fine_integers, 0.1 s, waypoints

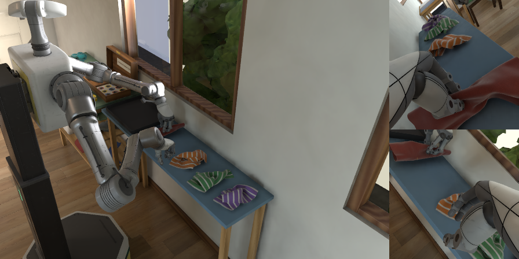R 414 -292 102, 3 2 -100, 93 37 3, 34, tips 15 26 134, 26 75 136, 7 76 135, -11 44 71. L 589 -35 57, 0 0 -100, 0 100 0, 3, tips 16 -33 135, 25 -52 135, 6 -53 135, -11 -47 60. Base. Camera -284 -1373 1137, 52 65 -56, 79 -61 3
41425,-29154,10197,17528,25925,451,3359,1451,2569,13381,2566,7536,13551,700,7562,13500,-1079,4385,7116,58950,-3514,5727,62,-31366,-74,294,1559,-3292,13476,2520,-5155,13488,645,-5258,13475,-1073,-4659,6001,0,0,0

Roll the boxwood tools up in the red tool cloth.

41421,-29205,10189,17703,25797,453,3412,1428,2512,13378,2545,7581,13537,694,7514,13543,-1079,4339,7035,58987,-1514,5327,227,-31371,64,0,1751,-4723,13147,2336,-4592,13237,640,-4868,13274,-1075,-4661,5993,11,-35,-4
